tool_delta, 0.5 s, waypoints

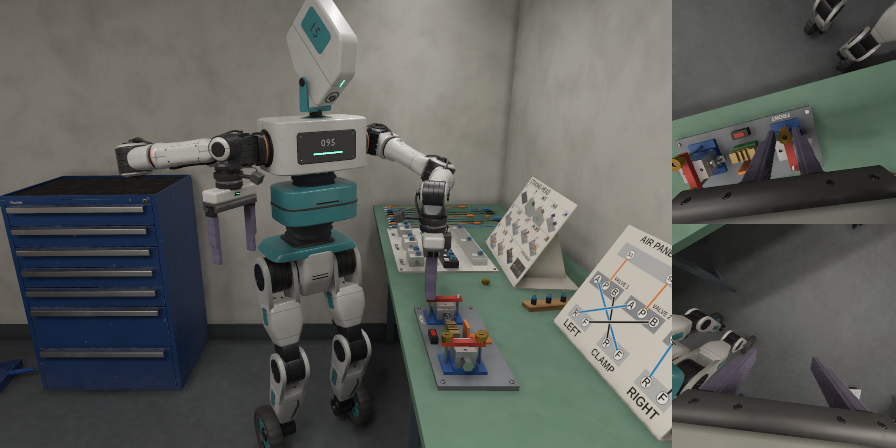R -257 394 1068, 0 100 0, -58 0 -81, 100. L 234 512 1076, 0 100 -1, 14 1 99, 31. Base. Camera 602, 0 29 96, 100 2 0

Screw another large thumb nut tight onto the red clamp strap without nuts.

R500500500 L499500500500499379500 B500500500
